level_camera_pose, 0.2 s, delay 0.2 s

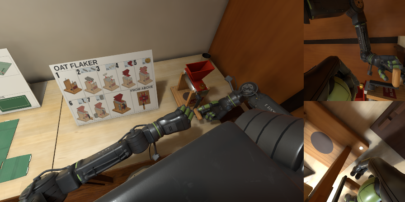R 225 562 310, -96 12 -24, 12 99 4, 42, tips 15 18 124, 24 75 126, 6 76 125, -10 41 65, -21 39 59. L 136 456 257, 50 31 81, -79 55 27, 0, tips 21 -44 80, 17 -48 125, 6 -44 74, -10 -40 66, -23 -39 60. Base. Head -29 56. Camera 1421, 0 83 56, 100 0 0
R556640328404512476512599504042t500500500i500500500m500500500r500500500l500500500 L534614314550531581421555527000t500500500i500500500m500500500r500500500l500500500 B500500500 E500500

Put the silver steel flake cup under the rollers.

R565638328404512476512599504042r500499502 Li499499501m500500501l500500501
